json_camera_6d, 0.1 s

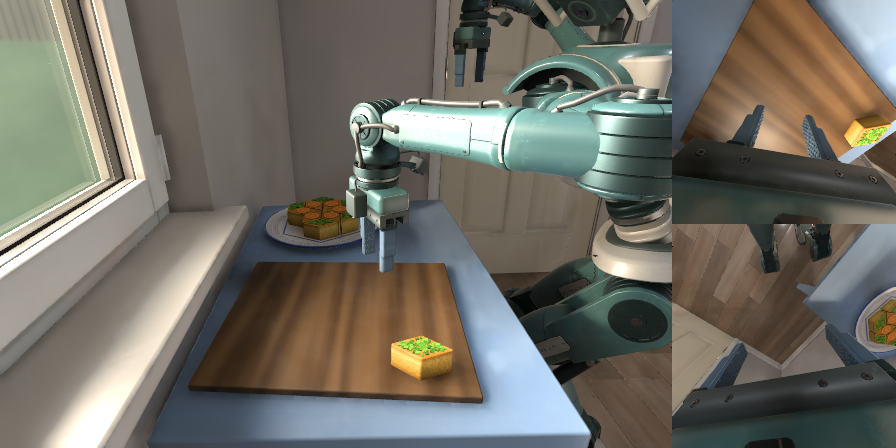R 342 -370 1050, 5 92 40, -64 33 -69, 110. L 66 50 658, 4 91 41, 36 37 -86, 54. Base. Camera 1163, -5 -92 -40
{"right": {"position": [0.342, -0.370, 1.050], "rotation": [0.766, 0.222, -0.604, -0.642, 0.332, -0.692], "gripper": 0.110}, "left": {"position": [0.066, 0.050, 0.658], "rotation": [0.932, -0.182, 0.313, 0.360, 0.368, -0.858], "gripper": 0.054}, "base": [0.000, 0.000, 0.000]}

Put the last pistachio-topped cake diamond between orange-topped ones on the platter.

{"right": {"position": [0.342, -0.370, 1.051], "rotation": [0.766, 0.223, -0.603, -0.642, 0.332, -0.691], "gripper": 0.110}, "left": {"position": [0.080, 0.069, 0.611], "rotation": [0.935, -0.178, 0.306, 0.351, 0.361, -0.864], "gripper": 0.054}, "base": [0.000, 0.000, 0.000]}
